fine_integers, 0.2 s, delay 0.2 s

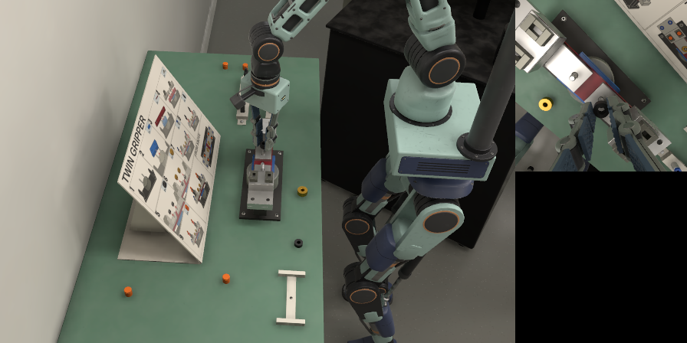R 405 93 133, 0 -1 -100, 87 -48 0, 19. Base. Camera 360 1154 1144, 4 -69 -73, -100 -7 1
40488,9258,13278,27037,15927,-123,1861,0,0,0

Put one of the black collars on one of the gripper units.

40496,9270,12510,27039,15922,-111,935,6,10,0
